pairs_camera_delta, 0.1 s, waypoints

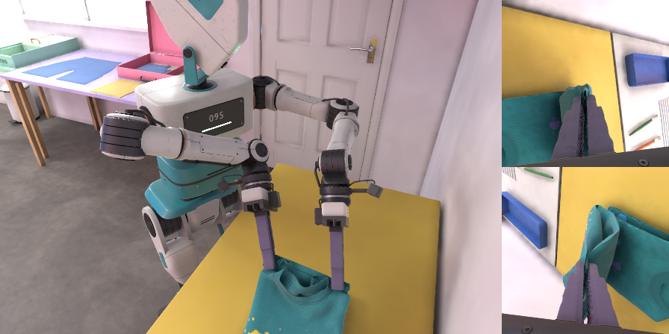R 43 217 808, 15 96 -23, 30 17 94, 6. L 183 246 759, -2 98 -18, -30 -18 -94, 6. Base. Camera 811, -1 -84 -54

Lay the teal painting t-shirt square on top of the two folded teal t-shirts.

R: position x=+4 y=+3 z=+17 rotation rx=-0.3 ry=-0.2 rz=-0.4 grip=-2 | L: position x=+5 y=+2 z=+17 rotation rx=-0.1 ry=+0.0 rz=+0.0 grip=+1 | base forward=+0 left=+0 turn_left=+0.0
